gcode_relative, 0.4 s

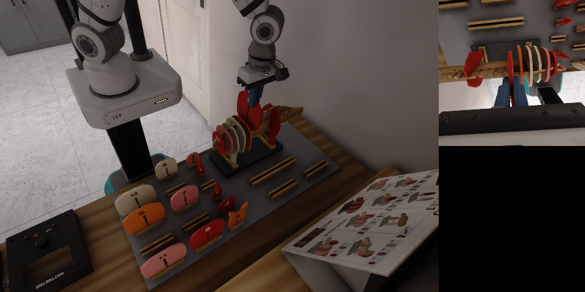R 425 312 1039, -1 -1 -100, -2 -100 1, 5. Base. Camera 853 -107 1495, -55 38 -74, 55 84 3

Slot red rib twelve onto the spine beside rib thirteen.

G91 G1 X-0.4 Y-0.3 Z-35.2 A0.0 B0.0 C0.0 S0.0
